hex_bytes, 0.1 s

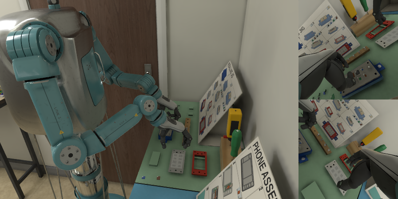R 68 541 676, 0 100 0, 100 0 7, 64, tips 15 7 124, 21 86 125, 4 86 125. L 66 569 884, 1 100 -6, -99 2 11, 8, tips 18 -31 106, 18 -64 108, 6 -43 74. Base. Camera 624, -3 45 89, 100 6 0

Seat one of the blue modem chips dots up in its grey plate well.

7C075B82980780667054C80080080080080080080080080074E7DB7EC83A8A76CAEA1800800800800800800800800800800800800
